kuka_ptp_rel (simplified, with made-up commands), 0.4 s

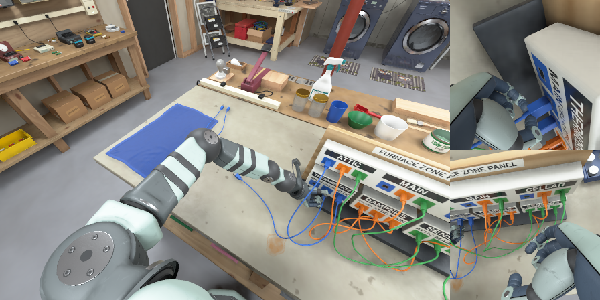R joints 160 23 -28 91 -35 -60 52, 464 -333 349, -19 79 -58, 59 -38 -72, 20, tips 14 17 90, 14 62 91, 5 37 63, -8 34 55. L joints 85 15 58 77 4 0 93, 590 -83 72, 47 -88 -1, 1 -1 100, 2, tips 14 -28 91, 15 -48 92, 5 -37 53, -9 -35 48. Torso joints 827. Base. Head 33 48. Camera 119 42 680, 56 37 -74, 55 -84 0

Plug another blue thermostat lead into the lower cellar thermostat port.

R: PTP_REL {A1 -0.63, A2 0.25, A3 0.48, A4 -0.71, A5 0.08, A6 -0.18, A7 0.24}
R: GRIP(20.1)
L: PTP_REL {A1 0.80, A2 -1.90, A3 1.22, A4 -5.11, A5 4.52, A6 -7.30, A7 4.44}
L: GRIP(0.0)
L: SET_ring({ring_x 0.0, ring_y -0.9, ring_z -0.7})
